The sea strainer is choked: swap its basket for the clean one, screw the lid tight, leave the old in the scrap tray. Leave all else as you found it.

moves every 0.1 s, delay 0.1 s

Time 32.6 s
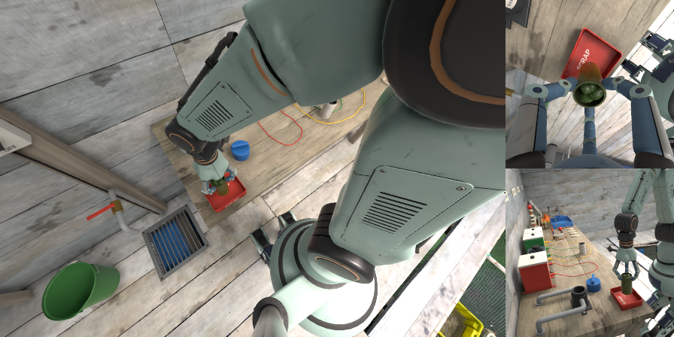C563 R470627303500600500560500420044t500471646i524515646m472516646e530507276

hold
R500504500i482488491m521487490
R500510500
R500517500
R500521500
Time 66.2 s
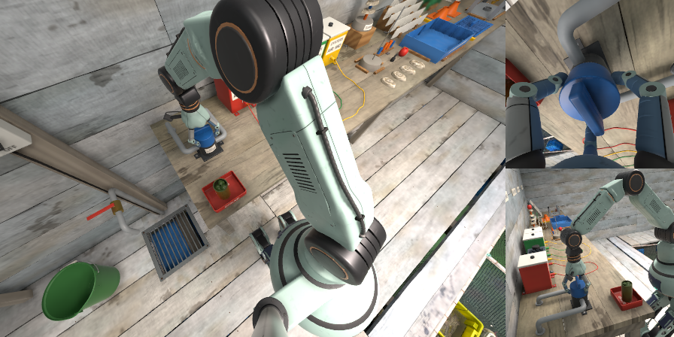C563 R447637355500600499538501593072t500456646i539521646m463524646e503530305

R499499500501505500500t500523494i468486489m527479489
R499499500500506500500
R499500501500506500500i467487489m526477489
R500500500500499500500
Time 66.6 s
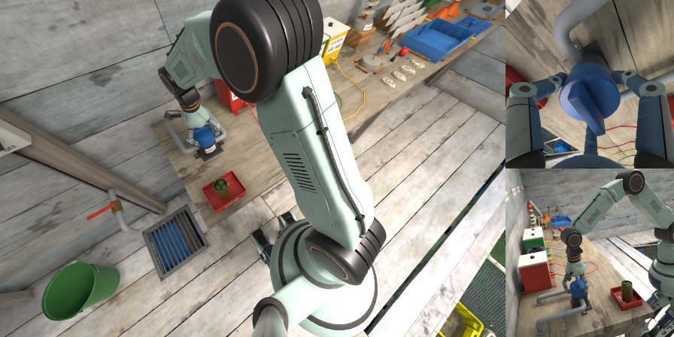C563 R447637355500600500543501590072t500456646i540519646m464525646e503529305

Ri466490489
Rm525476489
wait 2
R500499500500501500500t500517496i477490494m520485494
R500499500500500500500t500505499i493498499m506495499
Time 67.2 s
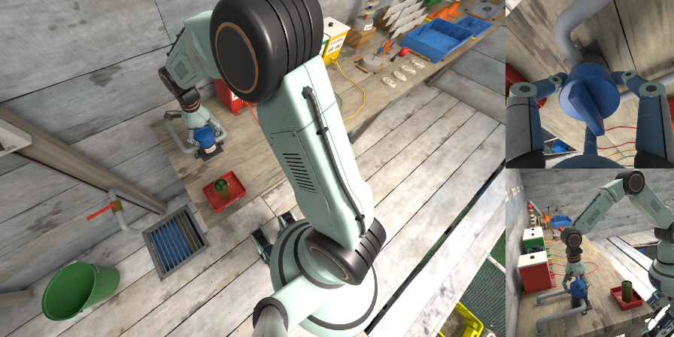C563 R447637355500600499540501592073t500456646i539520646m463524646e503529305

Rt500499500i501501500m499501500
R500497499500500500500t500497500i503502500m497502500
R500494499t500495500i504503500m496502500
R500489500t500482500i515510500m484507500
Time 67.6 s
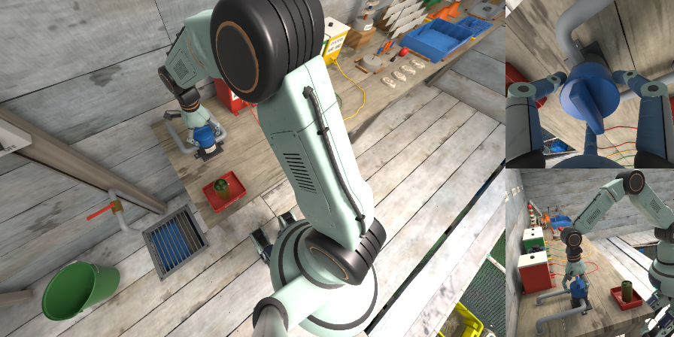C563 R447635355500600499539501592080t500452646i542522646m460526646e504529305

R500477500t500481500i518512500m480509500
R500465500501500500500t500484500i514509500m484507500
R503457497502500500500t500493500
R507454493503500502500m498500500
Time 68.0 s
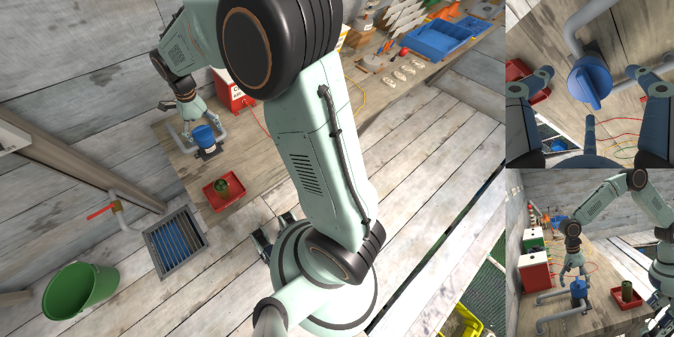C563 R448621355499600501539499592119t500433646i559533647m441535647e508524300

R514459486507501506500
R520465479510501510500i500501500
R524472474512500511500
R525477473512500512500
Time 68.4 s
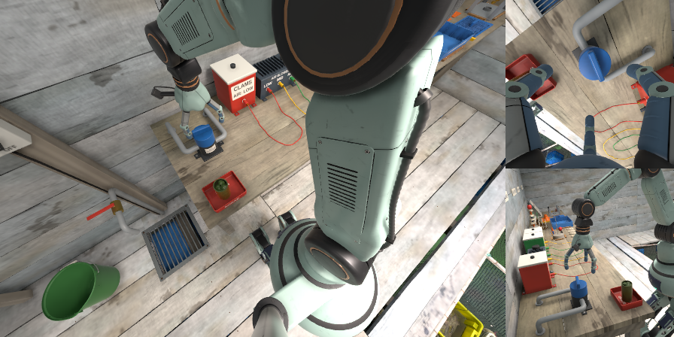C563 R455605347486598515541492591120t500432647i559534647m441534647e524510285

R524479473512500512500
R523480475511500511500
R520484479509500509500
R516487483507501508500
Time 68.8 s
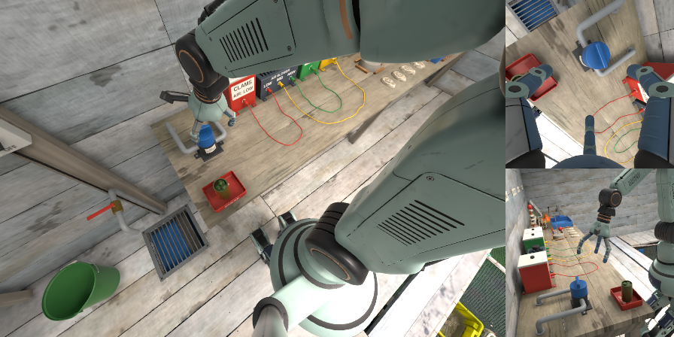C563 R465596337470590531543484589120t500432647i559534647m441534647e545504266

R510492489505501505500
R506496494503500502500
hold
hold
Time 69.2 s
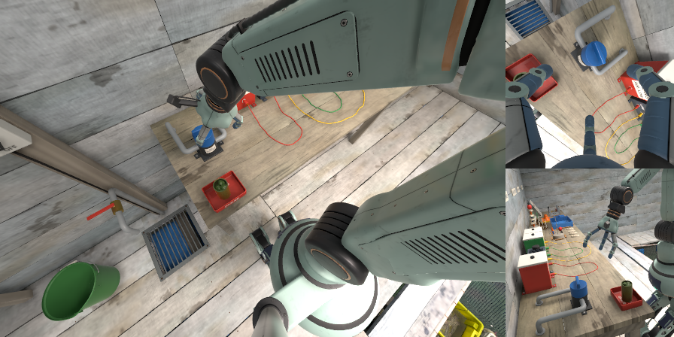C563 R468594334465587536545481588120t500432647i559534647m441534647e551503261

hold
hold
hold
hold
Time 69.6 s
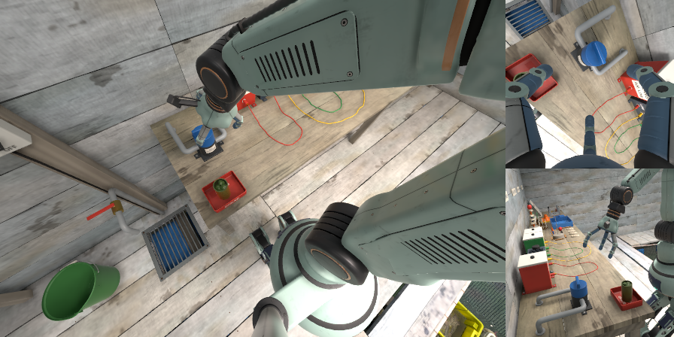C563 R468594334465587536545482588120t500432647i559534647m441534647e551503261

hold
hold
hold
hold
